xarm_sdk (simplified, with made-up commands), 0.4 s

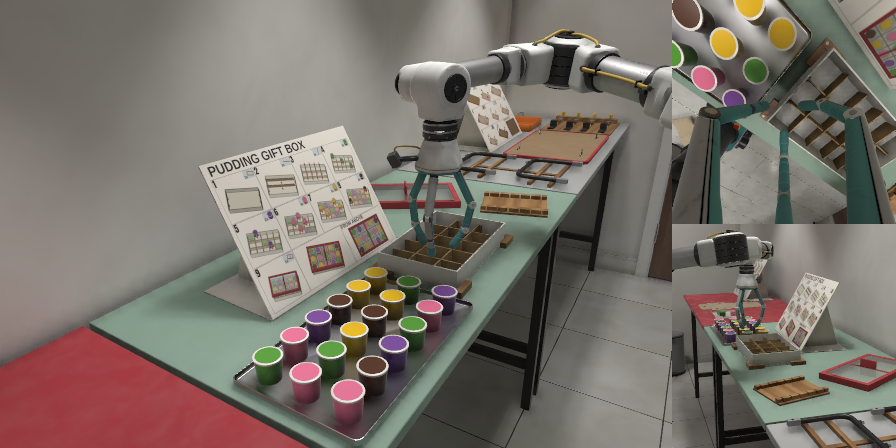R 504 -121 91, 0 0 -100, 12 -99 0, 50, tips 0 -32 200, 27 16 199, -27 16 200. Base. Camera 204 710 482, 50 -79 -37, -85 -52 -4
arm.set_servo_cartesian([504.4, -121.0, 91.4, -179.8, 0.2, 7.2])
arm.set_gripper_position(245)
arm.move_thumb(0.0, -31.6, 199.8)
arm.move_index(27.2, 15.7, 199.4)
arm.move_middle(-27.3, 16.0, 199.6)
base.move(0.0, 0.0, 0.0)

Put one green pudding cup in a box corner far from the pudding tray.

arm.set_servo_cartesian([524.5, -45.2, 74.8, -179.8, -0.3, 21.7])
arm.set_gripper_position(250)
arm.move_thumb(0.0, -31.8, 199.8)
arm.move_index(27.2, 15.9, 199.3)
arm.move_middle(-27.5, 15.7, 199.5)
base.move(0.1, 0.2, 0.0)
